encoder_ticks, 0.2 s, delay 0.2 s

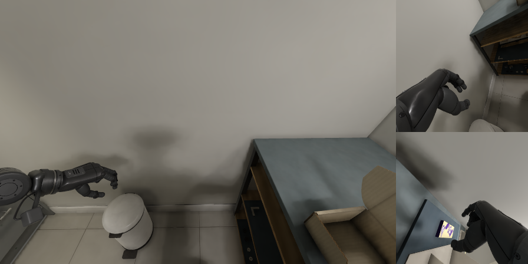R joints 43 113 -112 57 79 -58 58, -203 -850 89, -74 20 -64, -33 -94 8, 44, tips 15 7 124, 15 87 125, 6 44 74, -10 40 66, -22 39 60. L joints 24 95 -37 125 -76 26 154, 382 298 64, 15 -14 -98, -70 69 -21, 25, tips 15 -27 124, 24 -67 125, 6 -66 125, -10 -40 66, -22 -39 60. Torso joints 260. Base. Head 0 35. Camera 111 -2 522, 78 0 -63, 0 -100 0
2538,3337,776,2701,2943,1391,2704,44,15,7,124,15,87,125,6,44,74,-10,40,66,-22,39,60,2320,3130,1629,3466,1185,2349,3805,25,15,-27,124,24,-67,125,6,-66,125,-10,-40,66,-22,-39,60,260,0,0,2048,2048,2445

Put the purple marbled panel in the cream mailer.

2579,3289,651,2679,2974,1456,2683,43,15,6,124,15,87,125,6,44,74,-10,40,66,-21,39,60,2319,3130,1629,3465,1185,2349,3805,25,15,-27,124,23,-67,125,6,-67,126,-10,-41,66,-21,-39,59,261,0,0,2048,2048,2445
